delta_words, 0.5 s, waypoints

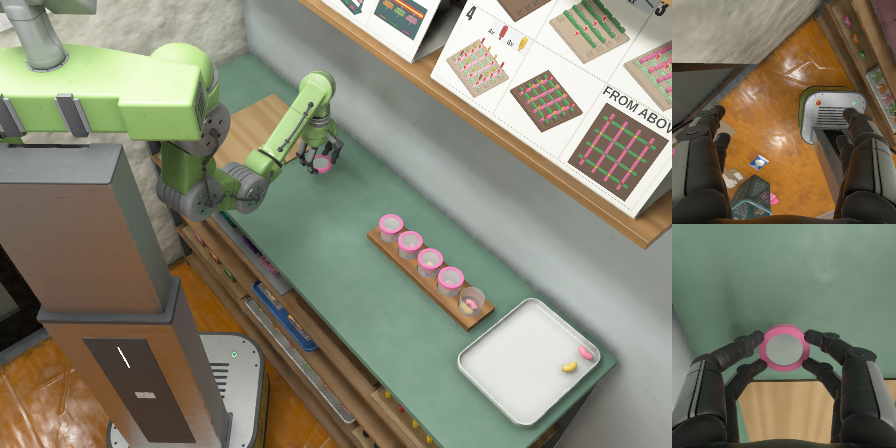R -59 1257 1236, -1 100 1, -78 0 -63, 43, tips 19 -29 146, 18 30 146, -18 29 146, -18 -29 146. L -849 1266 1180, 0 100 0, 100 0 -2, 126, tips 18 74 147, 18 -74 147, -18 -74 147, -18 74 147. Base. Camera 1333, -1 78 63, 100 1 0

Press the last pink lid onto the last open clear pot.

R right 126 up 11 near 140 tipnear 1 close 15t499519494i500471490m500472490r500527490 L right 0 tipaway 0 B500500500
